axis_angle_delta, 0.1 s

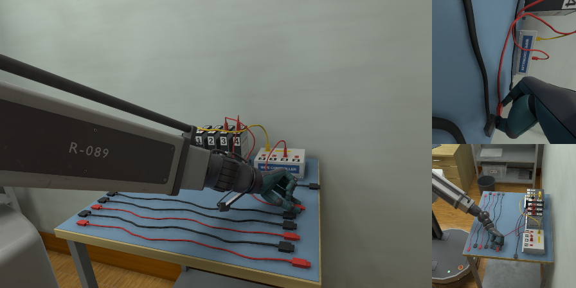R 602 -296 12, -1 -80 -60, 100 -2 0, 7, tips 14 29 122, 15 66 123, 6 36 87, -9 31 78, -18 32 70. Base. Camera 1 -329 386, 88 35 -31, 34 -94 -9

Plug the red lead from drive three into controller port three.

position: 0.0 0.8 -0.2; rotation: 0.99 0.04 -0.16 0.1; gripper: 0.7; thumb: 0.2 0.0 0.0; index: 0.0 0.0 0.0; middle: 0.0 0.0 0.0; ring: 0.0 0.0 0.0; little: 0.0 0.0 0.1
base: 0.0 0.0 0.0
